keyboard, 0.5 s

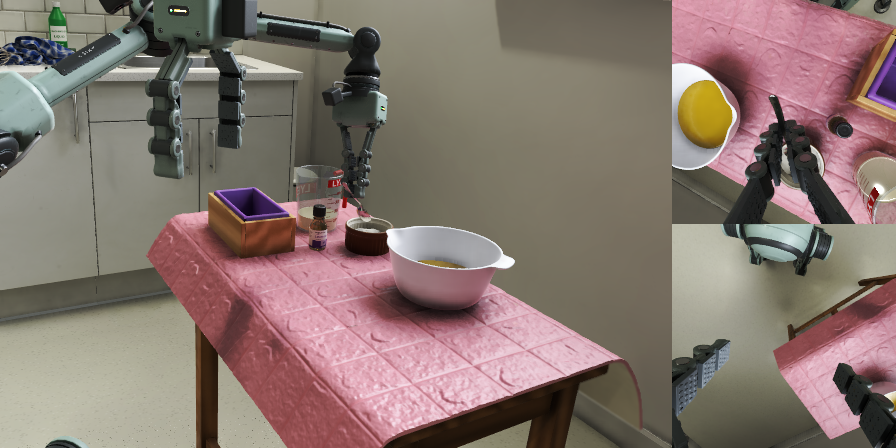R -117 156 592, 0 100 0, 25 0 97, 116. L 53 309 1057, 0 95 -31, -90 13 41, 6. Camera 444, 2 34 94, 100 -7 0

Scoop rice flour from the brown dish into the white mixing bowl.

L> d5 f3 w11 k1 q3 x6
